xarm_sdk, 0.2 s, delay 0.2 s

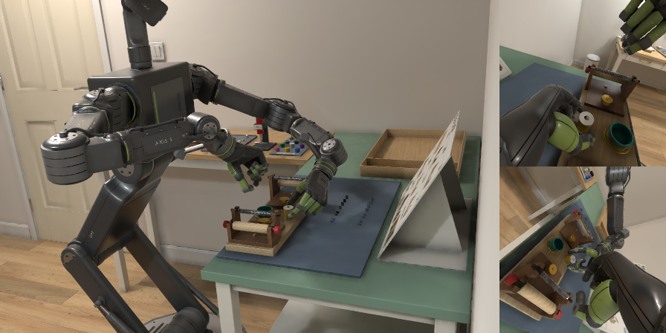R 426 -156 159, 44 0 -90, 0 100 0, 8, tips 18 30 106, 18 64 108, 6 43 74, -10 40 66, -21 39 59. L 461 -32 51, -64 -39 -66, -50 86 -2, 22, tips 15 -21 124, 16 -73 125, 6 -44 74, -10 -40 66, -21 -39 60. Base. Camera 927 -1214 608, -41 85 -31, 91 41 -9
right.set_servo_cartesian([426.3, -156.5, 159.0, -179.9, 25.9, -179.7])
right.set_gripper_position(74)
right.move_thumb(17.8, 30.2, 106.5)
right.move_index(18.1, 63.6, 107.9)
right.move_middle(6.1, 43.5, 74.0)
right.move_ring(-9.7, 40.5, 66.2)
right.move_little(-21.4, 39.3, 59.2)
left.set_servo_cartesian([460.6, -31.6, 50.7, -178.6, -48.4, -150.7])
left.set_gripper_position(196)
left.move_thumb(15.4, -21.0, 124.2)
left.move_index(15.5, -72.8, 125.1)
left.move_middle(6.0, -43.6, 73.8)
left.move_ring(-9.9, -40.0, 66.1)
left.move_little(-21.3, -38.9, 59.6)
base.move(0.0, 0.0, 0.0)

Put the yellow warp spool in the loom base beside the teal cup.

right.set_servo_cartesian([426.3, -156.4, 159.0, -179.9, 25.9, -179.7])
right.set_gripper_position(76)
right.move_thumb(17.4, 29.7, 106.8)
right.move_index(18.0, 64.2, 107.7)
right.move_middle(5.8, 43.7, 73.6)
right.move_ring(-9.7, 40.5, 66.3)
right.move_little(-21.2, 39.3, 59.3)
left.set_servo_cartesian([466.1, -24.1, 76.2, -178.6, -48.4, -150.7])
left.set_gripper_position(198)
left.move_thumb(15.4, -20.4, 124.2)
left.move_index(15.5, -73.1, 125.0)
left.move_middle(5.7, -43.9, 74.1)
left.move_little(-20.9, -38.6, 59.5)
base.move(0.1, 0.0, 0.0)
